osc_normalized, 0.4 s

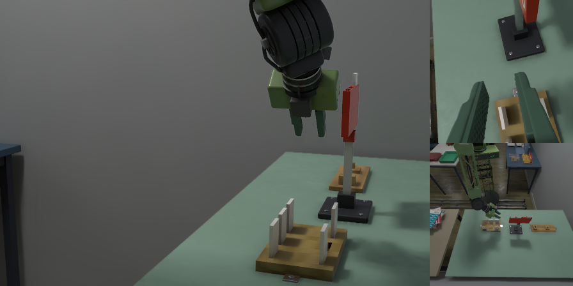R 961 5 195, 20 63 -75, 95 -30 0, 30. Base. Camera 825 -1015 365, -4 98 -18, 100 4 0

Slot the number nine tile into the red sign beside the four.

[-0.169, -0.069, -0.475, -0.008, 0.011, 0.000, 0.42, 0.000, 0.000, 0.000]
